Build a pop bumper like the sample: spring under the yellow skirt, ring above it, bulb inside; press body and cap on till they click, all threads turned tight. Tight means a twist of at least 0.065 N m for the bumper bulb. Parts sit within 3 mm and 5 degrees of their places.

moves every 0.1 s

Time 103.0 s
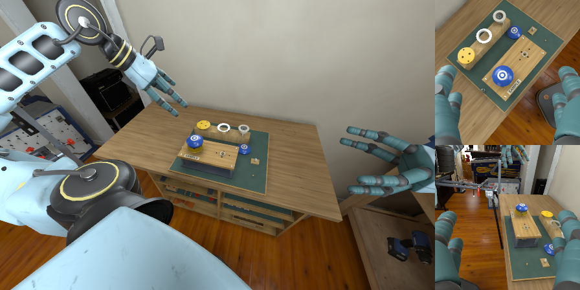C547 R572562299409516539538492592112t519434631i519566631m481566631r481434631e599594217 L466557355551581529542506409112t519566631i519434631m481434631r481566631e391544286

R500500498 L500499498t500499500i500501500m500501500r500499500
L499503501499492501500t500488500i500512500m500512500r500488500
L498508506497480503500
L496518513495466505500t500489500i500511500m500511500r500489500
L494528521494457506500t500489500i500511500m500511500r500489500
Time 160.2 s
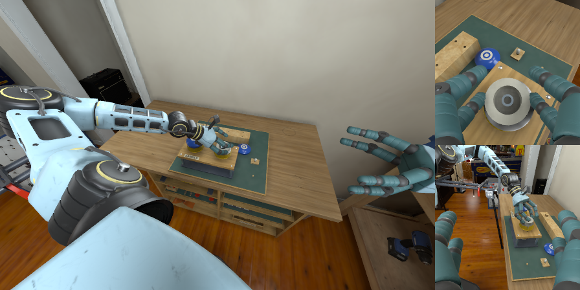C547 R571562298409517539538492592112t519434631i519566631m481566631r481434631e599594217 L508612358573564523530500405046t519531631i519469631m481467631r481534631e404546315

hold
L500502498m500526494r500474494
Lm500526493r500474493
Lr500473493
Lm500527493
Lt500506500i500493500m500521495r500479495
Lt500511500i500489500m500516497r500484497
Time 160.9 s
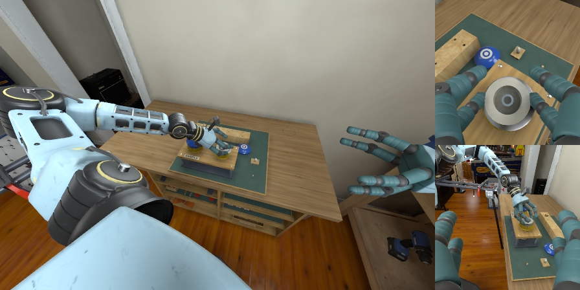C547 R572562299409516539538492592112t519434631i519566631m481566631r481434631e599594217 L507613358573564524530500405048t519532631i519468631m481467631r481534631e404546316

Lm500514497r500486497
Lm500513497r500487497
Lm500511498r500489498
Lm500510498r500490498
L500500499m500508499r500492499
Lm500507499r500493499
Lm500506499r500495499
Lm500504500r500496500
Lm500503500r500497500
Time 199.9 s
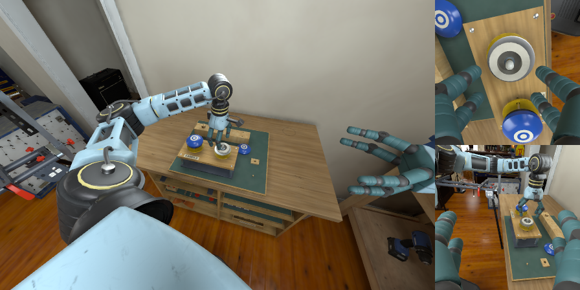C547 R571562298409516539538492592112t519434631i519566631m481566631r481434631e599594216 L502607361502600499457500410071t518545632i519457632m481457632r481543632e430567335

L520480516498461492500
L527493521498454490500
L532506525500451489500t500502500
L535517526501450489500
L536526526503449489500
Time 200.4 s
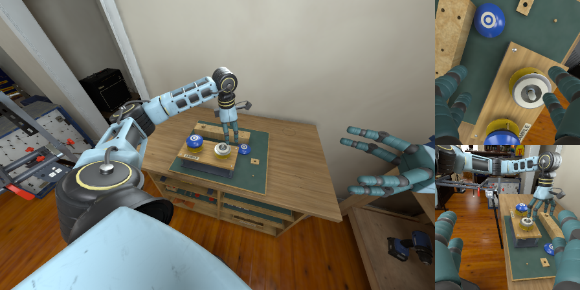C547 R571562298409517539538492592112t519434631i519566631m481566631r481434631e599594216 L514607370514599503519500402092t518554631i519446631m481446631r481554631e437569337

L537532526505449489500
L536537526506449490500
L536540525508449490500
L534543523509449491500
L532546520511449492500
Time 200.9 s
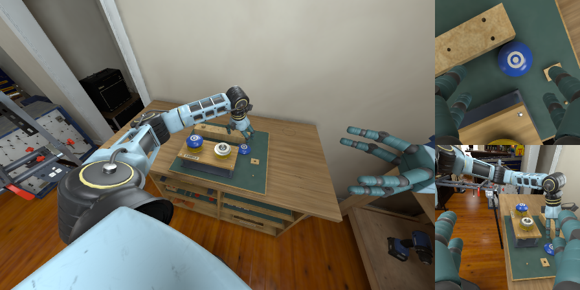C547 R571562298409517539538492592112t519434631i519566631m481566631r481434631e599594216 L528622381518596523579500438092t518554631i519446631m481446631r481554631e447577338

L527545517511451494500
L522542513511455496500
L514534508509464497500
L508524504508474498500
L503514501
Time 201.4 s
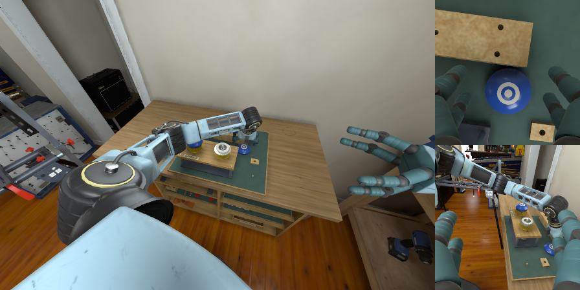C547 R571562298409516539538492592112t519434631i519566631m481566631r481434631e598594216 L535636386505591540599500487092t518554631i519446631m481446631r481554631e460584335

L501506499503493500500
hold
hold
hold
L499509499
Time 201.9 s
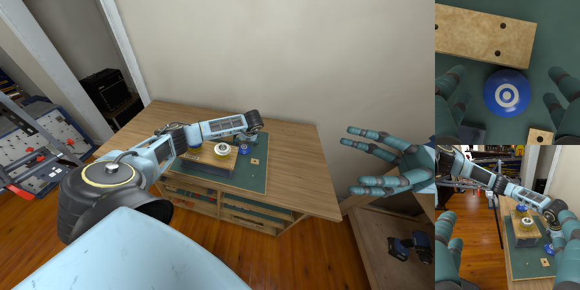C547 R571562298409516539538492592112t519434631i519566631m481566631r481434631e599594216 L535637386504591542600501491092t518554631i519446631m481446631r481554631e462585335

L499518499
L499524499
L499522499
L500515499
hold
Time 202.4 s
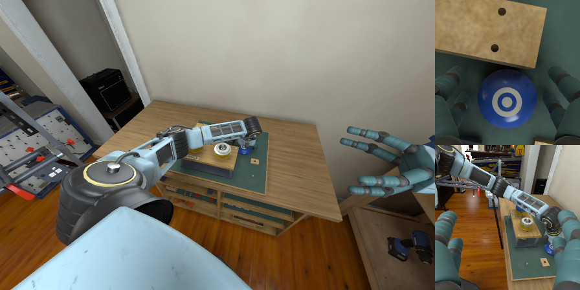C547 R571562298409516539538492592112t519434631i519566631m481566631r481434631e599594216 L535645386503591542600501491092t518554631i519446631m481446631r481554631e463587334

hold
hold
hold
Lt500489500i500511500m500511500r500489500
Lt500497501i500505501m500505501r500495501
Lt500497500i500503500m500504500r500497500
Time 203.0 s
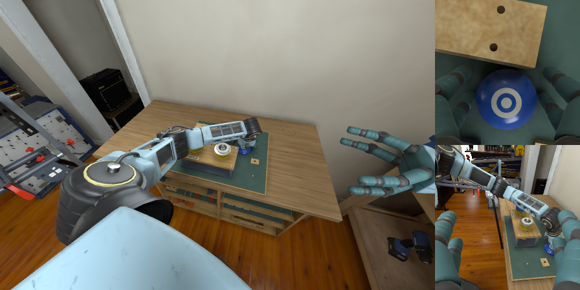C547 R571562298409516539538492592112t519434631i519566631m481566631r481434631e599594216 L535646386504591542600501490081t518549632i519452632m481452632r481548632e463588333

Lt500497500i500504500m500504500r500496500
Lt500498499i500503499m500503499r500497499
Lt500497499m500504499
Lt500496500i500503500m500503500r500497500
Lt500497500i500504500m500505500r500496500
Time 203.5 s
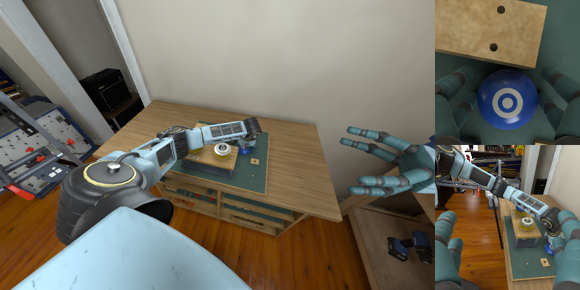C547 R571562298409516539538492592112t519434631i519566631m481566631r481434631e599594216 L535646386504591542600501490073t518545631i519455631m481456631r481545631e463588333

Lt500494500i500510500m500510500r500490500
hold
Lt500499500i500499500m500501500r500499500
Lt500502500r500499500
hold
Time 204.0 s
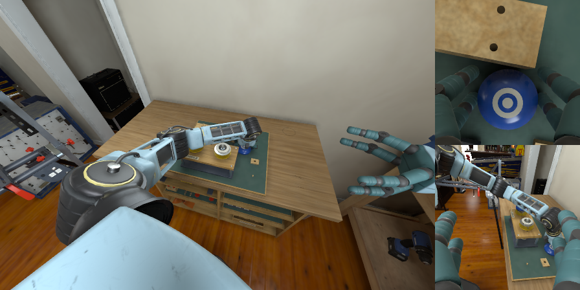C547 R571562298409516539538492592112t519434631i519566631m481566631r481434631e599594216 L535646386504591542600501490067t518542631i519459631m481456631r481545631e463588333

Lm500501500r500498500
hold
Lr500497500
L499497499
L499486499500501499500m500502500
L498471498r500497500
L495454495500503500500
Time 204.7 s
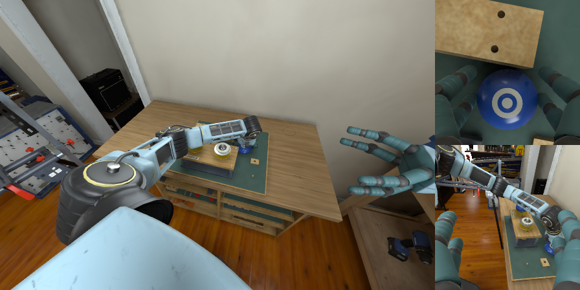C547 R571562298409516539538492592112t519434631i519566631m481566631r481434631e599594216 L535642386504591542599500490069t518543631i519457631m481456631r481544631e462587334

L491442492500504500500m500503501r500496500
L485437486500506500500
L479436482500507500500
L473440476500508501500m500504500
L467445471499509501500
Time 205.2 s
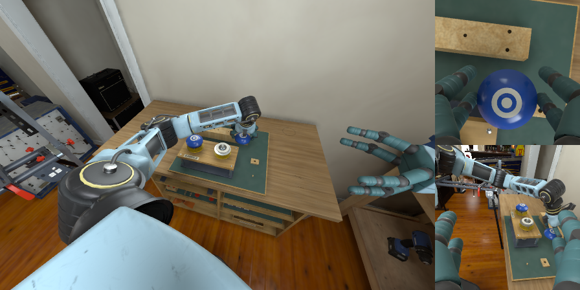C547 R571562298409516539538492592112t519434631i519566631m481566631r481434631e599594216 L530619381508590542598499482069t518543631i519457631m481456632r481544631e452579337

L461452466499511501500
L456460462499512501500m500504500r500496501
L453471459499513501500
L453483458499513501500
L462497465499512501500m500505500r500495500
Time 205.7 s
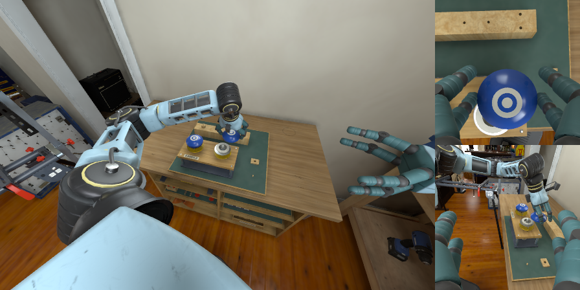C547 R571562298409516539538492592112t519434631i519566631m481566631r481434631e599594216 L513604367515590540594500466069t518543631i519457631m481456631r481544632e431570335

L473507475499510501500
L486509486
hold
L498503497499501501500m500505499
hold
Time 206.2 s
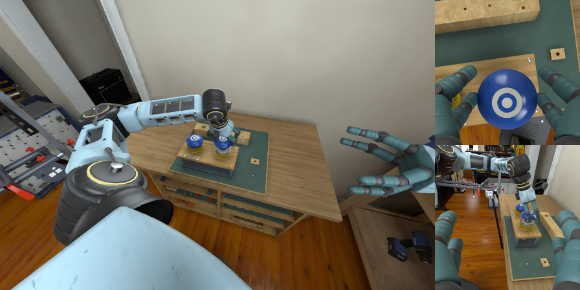C547 R571562298409516539538493592112t519434631i519566631m481566631r481434631e599594216 L507606361517591538591500458069t518543631i519457631m481456631r481543631e422566331

hold
Lm500506500
hold
Lr500495499
L500501499
L500506499501500499500r500494499
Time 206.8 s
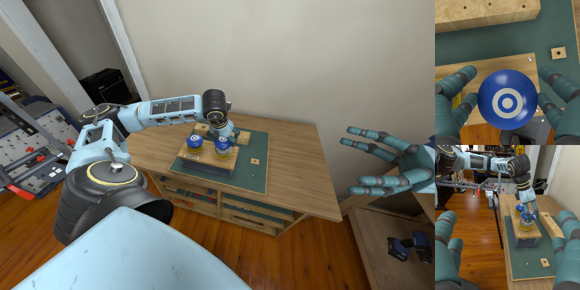C547 R571562298409516539538492592112t519434631i519566631m481566631r481434631e599594216 L507606361517591538591500458069t518543631i519457631m481457631r481544631e422566331

L500510499501500498500r500494500
L500514498
L500514498
L500511498m500506501
L500508499
